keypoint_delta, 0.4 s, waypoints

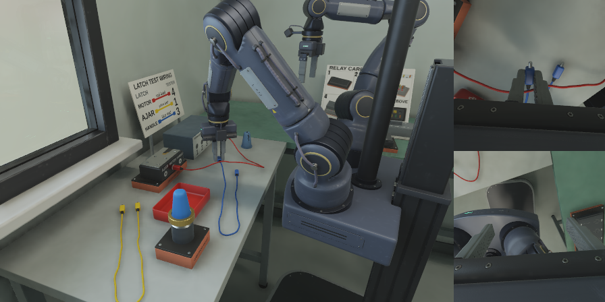R 288 192 1050, 0 100 0, 53 0 85, 110. L -27 430 880, 0 100 1, 97 0 26, 13. Base. Camera 499, 0 42 91, 100 0 0

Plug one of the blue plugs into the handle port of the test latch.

R500500500499500500499500500 L430480500480500507520500493 B500500500
